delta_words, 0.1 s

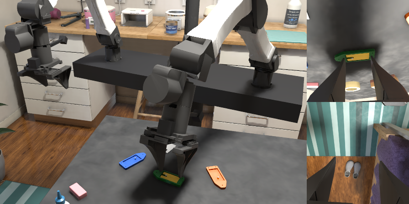R -318 403 899, 2 100 -3, 95 -3 -31, 75. L 41 442 522, -20 89 -42, 89 -2 -46, 44. Camera 464, 0 46 89, 100 0 0

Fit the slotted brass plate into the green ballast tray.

R right 0 L left 2 up 13 away 2 tipaway 0
